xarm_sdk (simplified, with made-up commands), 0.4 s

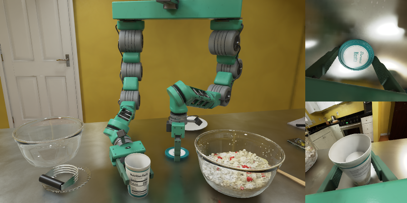R 632 43 56, 72 65 -25, 67 -74 0, 68. L 362 102 12, 0 0 -100, 98 21 0, 95. Base. Camera 1222 274 488, -91 -29 -29, -31 95 0
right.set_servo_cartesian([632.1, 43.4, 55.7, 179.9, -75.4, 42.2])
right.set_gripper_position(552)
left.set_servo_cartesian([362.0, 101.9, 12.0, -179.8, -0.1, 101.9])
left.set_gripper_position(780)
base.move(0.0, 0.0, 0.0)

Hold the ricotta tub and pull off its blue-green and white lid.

right.set_servo_cartesian([632.4, 43.3, 55.9, 180.0, -75.4, 42.1])
right.set_gripper_position(486)
left.set_servo_cartesian([362.0, 102.3, 11.1, -179.8, -0.1, 102.0])
left.set_gripper_position(850)
base.move(0.1, -0.2, 0.0)
